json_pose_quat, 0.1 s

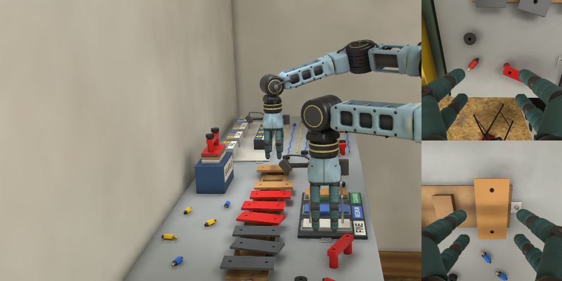R 556 -336 84, 0 0 -100, 1 -100 0, 61, tips 19 -38 131, 19 38 131, -19 38 131, -19 -38 131. L 385 363 133, 0 0 -100, 1 -100 0, 65, tips 19 40 131, 19 -41 131, -19 -41 131, -19 40 131. Base. Camera 366 1543 596, 20 -95 -24, -98 -19 -6
{"right": {"position": [0.556, -0.336, 0.084], "rotation": [0.000, 1.000, 0.005, 0.000], "gripper": 0.061, "thumb": [0.019, -0.038, 0.131], "index": [0.019, 0.038, 0.131], "middle": [-0.019, 0.038, 0.131], "ring": [-0.019, -0.038, 0.131]}, "left": {"position": [0.385, 0.363, 0.133], "rotation": [0.001, 1.000, 0.004, -0.001], "gripper": 0.065, "thumb": [0.019, 0.040, 0.131], "index": [0.019, -0.041, 0.131], "middle": [-0.019, -0.041, 0.131], "ring": [-0.019, 0.040, 0.131]}, "base": [0.000, 0.000, 0.000]}

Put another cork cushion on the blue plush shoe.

{"right": {"position": [0.556, -0.336, 0.079], "rotation": [0.001, 1.000, 0.005, 0.001], "middle": [-0.019, 0.039, 0.131]}, "left": {"index": [0.019, -0.040, 0.131], "middle": [-0.019, -0.040, 0.131], "ring": [-0.019, 0.041, 0.131]}}
